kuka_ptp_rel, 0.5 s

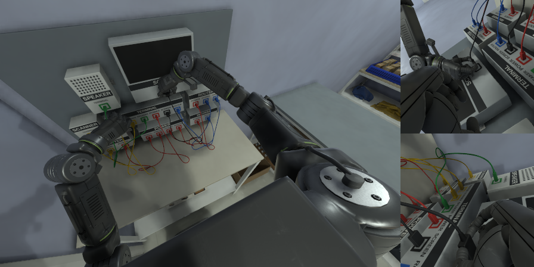R joints 67 27 -51 70 81 -68 -69, 665 -114 1190, 45 0 -89, 0 100 0, 8, tips 15 25 91, 15 52 92, 6 38 53, -8 36 47, -19 35 43. L joints 11 2 -6 130 33 -63 -102, 539 97 1239, 98 5 -18, -5 100 0, 14, tips 14 -21 90, 14 -58 91, 5 -37 62, -8 -34 55, -18 -33 50. Torso joints 913. Base. Head -25 52. Camera 122 -32 1576, 56 -26 -79, -42 -91 0

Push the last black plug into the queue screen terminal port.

R: PTP_REL {A1 -0.10, A2 0.49, A3 0.38, A4 -0.52, A5 0.53, A6 -0.26, A7 -1.07}
R: GRIP(0.0)
L: PTP_REL {A1 0.05, A2 -0.03, A3 -0.04, A4 -0.08, A5 -0.05, A6 0.02, A7 -0.01}
L: GRIP(14.3)
